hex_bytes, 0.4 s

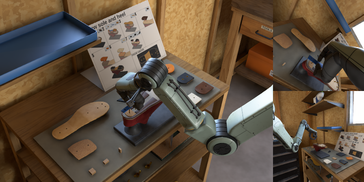R -11 825 876, 16 98 15, -69 0 73, 3, tips 22 39 129, 25 69 131, 8 54 76, -13 51 67. Camera 1808, 0 66 75, 100 -1 0

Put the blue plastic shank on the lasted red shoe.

54E8A89437F68007FFFF2800800800800800800800800800800800800
